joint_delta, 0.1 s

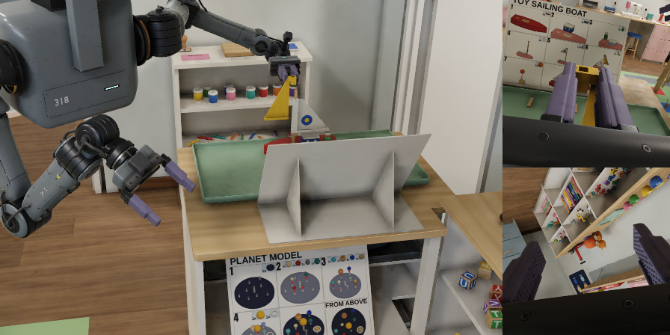R joints 8 -4 -21 133 -9 -84 30, 506 -47 1045, 77 32 -54, -16 93 32, 94. L joints 94 141 -119 80 -8 91 -125, 98 666 1020, 86 -51 -2, -51 -86 0, 23. Torso joints 384. Base. Camera 1474 -658 1746, -67 57 -48, 65 76 0

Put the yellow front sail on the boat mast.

R500501500500500500501500 L512496493486501509499477 B500500500
